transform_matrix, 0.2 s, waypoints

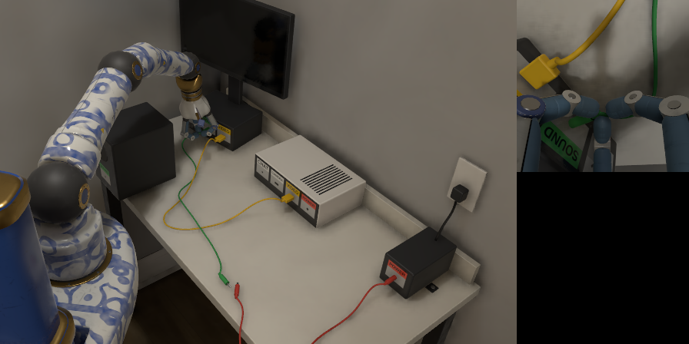R 712 -138 36, 13 -10 -99, 12 99 -8, 9, tips 0 -13 132, 10 6 132, -11 6 133. Base. Camera -695 -415 1000, 79 5 -61, 10 -99 4
matrix: -0.984 0.123 0.132 0.712 0.111 0.989 -0.101 -0.138 -0.143 -0.084 -0.986 0.036; gripper: 0.009; thumb: 0.000 -0.013 0.132; index: 0.010 0.006 0.132; middle: -0.011 0.006 0.133
base: 0.000 0.000 0.000

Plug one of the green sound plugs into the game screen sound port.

matrix: -0.983 0.124 0.132 0.710 0.111 0.989 -0.101 -0.136 -0.143 -0.084 -0.986 0.045; gripper: 0.023; thumb: 0.000 -0.019 0.133; index: 0.016 0.009 0.133; middle: -0.017 0.010 0.133
base: 0.000 0.000 -0.001
